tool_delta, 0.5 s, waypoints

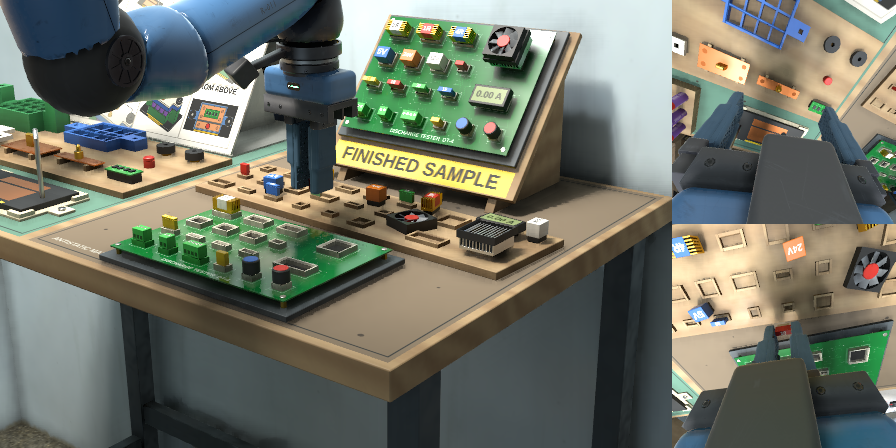R -32 341 1134, 0 100 0, 75 0 -67, 18. L -337 260 1371, 5 100 7, 90 -2 -44, 94. Base. Camera 1217, -1 33 94, 100 2 0

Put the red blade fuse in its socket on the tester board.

R399482501500499497482 L500500500 B500500500
